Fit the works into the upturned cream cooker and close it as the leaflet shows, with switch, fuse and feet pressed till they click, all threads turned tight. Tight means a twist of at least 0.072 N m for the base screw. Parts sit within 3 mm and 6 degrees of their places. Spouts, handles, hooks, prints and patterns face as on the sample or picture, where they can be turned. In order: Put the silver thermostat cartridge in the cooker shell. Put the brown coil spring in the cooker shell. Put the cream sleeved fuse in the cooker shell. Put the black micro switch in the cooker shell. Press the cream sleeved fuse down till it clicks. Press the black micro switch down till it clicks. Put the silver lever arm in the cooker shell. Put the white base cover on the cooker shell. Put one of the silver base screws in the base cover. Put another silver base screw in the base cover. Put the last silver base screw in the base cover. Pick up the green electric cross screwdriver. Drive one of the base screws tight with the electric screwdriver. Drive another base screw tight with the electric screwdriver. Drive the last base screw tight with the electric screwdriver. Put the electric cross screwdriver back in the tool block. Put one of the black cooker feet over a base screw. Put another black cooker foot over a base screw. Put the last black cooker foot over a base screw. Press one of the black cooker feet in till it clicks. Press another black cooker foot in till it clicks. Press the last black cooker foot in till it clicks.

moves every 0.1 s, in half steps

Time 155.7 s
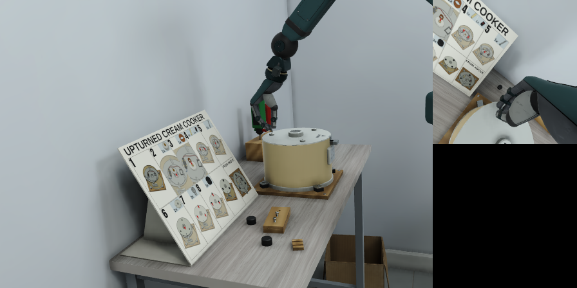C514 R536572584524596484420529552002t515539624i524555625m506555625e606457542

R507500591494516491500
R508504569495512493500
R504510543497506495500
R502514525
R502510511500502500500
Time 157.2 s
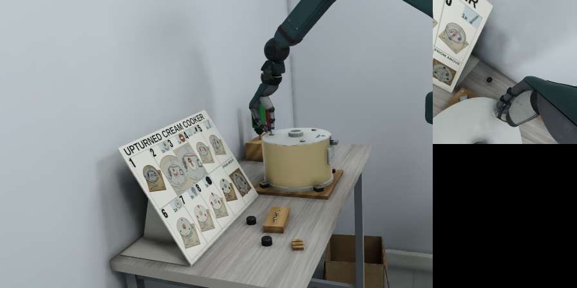C514 R536577599527594479426534558002t515539624i524555625m506555625e602466552

R502502498505500505500
R503500496507500507500
R505500497508500510500
R505500497510500512500
R505502497510500512500
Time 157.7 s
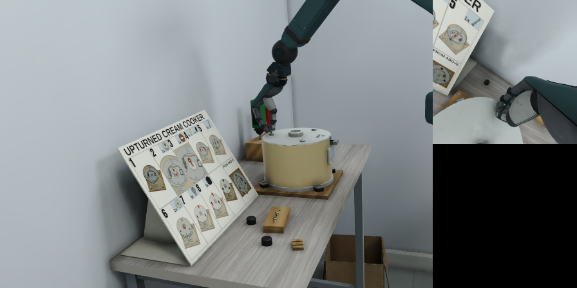C514 R537578598518597486423523560002t515539624i524555625m506555625e604463551

R505502495512500514500
R507502495513500517500
R507502495513500517500
R507504495511500516500
R505504497510500514500
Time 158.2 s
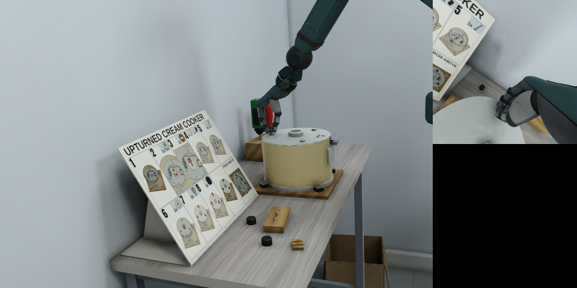C514 R538579597505600496421506561002t515539624i524555625m506555625e607459548

R502502498508500510500t501502500
R502500498505500505500t500501500i500499500
Rt500499500i500501500m500501500
Rt500497500i500503500m500504500
R498500500500500500500t500494500i500506500m500506500
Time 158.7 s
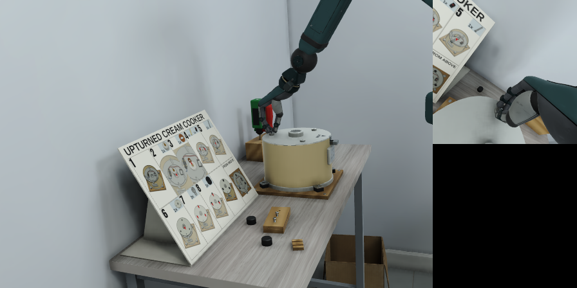C514 R538579597500600500421500561006t515537624i524557625m506558625e608459548

Rt500493500i500508500m500507500
R500500500i500505500
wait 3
Rt500499501
hold
hold
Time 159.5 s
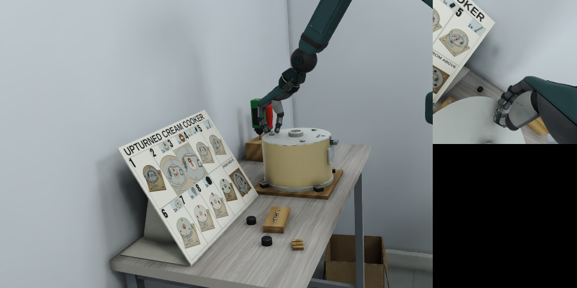C514 R538579597500600500421500561019t515530625i524563625m506564625e608459548

R500486500
R500472498t500499500i500502500m500501500
R500466490500498500500
R498470479500496500500m500501500
R495488460500494500500
